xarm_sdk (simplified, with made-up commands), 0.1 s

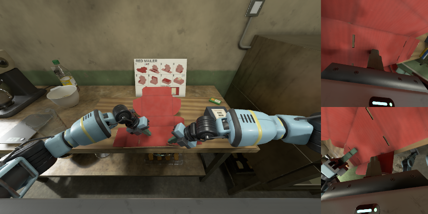R 412 -52 937, 20 58 -79, -36 -71 -61, 0. L 476 67 908, 9 -51 -86, 1 -86 51, 0. Base. Head 0 42. Camera 123 0 1428, 74 0 -67, 0 -100 0
right.set_servo_cartesian([411.8, -51.8, 936.8, -142.5, 3.6, -24.2])
right.set_gripper_position(0)
left.set_servo_cartesian([475.7, 67.0, 907.8, 149.3, -4.3, 3.0])
left.set_gripper_position(0)
base.move(0.0, 0.0, 0.0)
head.move(0.0, 42.0)

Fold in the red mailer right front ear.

right.set_servo_cartesian([414.8, -53.8, 936.8, -142.6, 3.7, -24.2])
left.set_servo_cartesian([474.3, 67.4, 894.8, 150.1, -3.7, 2.9])
left.set_gripper_position(38)
base.move(0.1, 0.0, 0.0)
